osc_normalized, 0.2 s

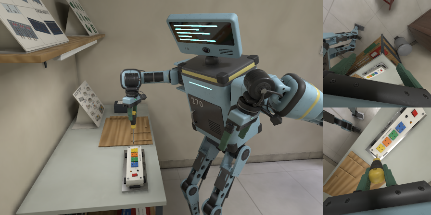R 432 -200 243, 0 0 -100, 85 53 0, 31. L 341 401 363, 5 -25 -97, 98 18 0, 110. Base. Camera 881 819 715, -49 -79 -35, -85 52 2

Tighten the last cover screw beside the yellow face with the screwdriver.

[0.029, -0.008, -0.003, 0.000, 0.000, 0.607, 0.60, 0.000, 0.000, 0.000, 0.000, 0.000, 0.000, -1.00, 0.000, 0.000, 0.000]
